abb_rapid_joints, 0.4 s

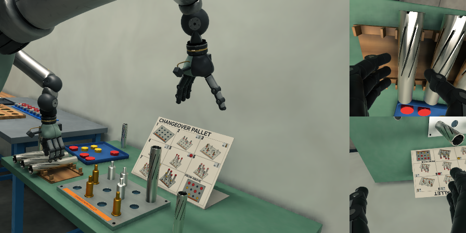R joints 144 64 -133 104 -74 10 37, 562 -425 426, 35 0 -94, 1 100 0, 126, tips 0 -75 145, 23 74 147, 0 74 147, -23 74 147. L joints 78 46 -111 116 -64 -26 69, 419 217 80, 11 1 -99, -5 100 1, 53, tips 0 36 145, 23 -35 146, 0 -35 146, -23 -35 146. Torso joints 875. Base. Camera -161 -928 524, 76 63 -18, 65 -75 12
T_ROB_R: MoveAbsJ [143.6,64.1,-133.4,104.5,-73.9,10.2,36.8], vmax, fine, tool0;
T_ROB_R: g_MoveTo 126.1;
T_ROB_R: Set_thumb [0.0,-75.3,145.1];
T_ROB_R: Set_index [23.0,73.7,146.7];
T_ROB_R: Set_middle [0.0,73.7,146.7];
T_ROB_R: Set_ring [-23.0,73.7,146.7];
T_ROB_L: MoveAbsJ [78.0,46.3,-111.5,115.8,-63.8,-26.3,68.5], vmax, fine, tool0;
T_ROB_L: g_MoveTo 53.3;
T_ROB_L: Set_thumb [0.0,36.0,145.2];
T_ROB_L: Set_index [23.0,-34.7,146.2];
T_ROB_L: Set_middle [0.0,-35.0,146.3];
T_ROB_L: Set_ring [-23.0,-34.8,146.4];
Set_torso [875.0];
Set_base [0.0,0.0,0.0];

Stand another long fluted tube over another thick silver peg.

T_ROB_R: MoveAbsJ [143.6,64.2,-133.4,104.5,-73.9,10.1,36.8], vmax, fine, tool0;
T_ROB_R: Set_index [23.0,73.6,146.8];
T_ROB_R: Set_middle [0.0,73.6,146.8];
T_ROB_L: MoveAbsJ [73.9,44.1,-112.0,108.3,-58.5,-26.9,62.5], vmax, fine, tool0;
T_ROB_L: g_MoveTo 51.1;
T_ROB_L: Set_thumb [0.0,34.0,144.2];
T_ROB_L: Set_index [23.0,-34.4,146.1];
T_ROB_L: Set_middle [0.0,-34.0,146.3];
T_ROB_L: Set_ring [-23.0,-32.8,146.4];
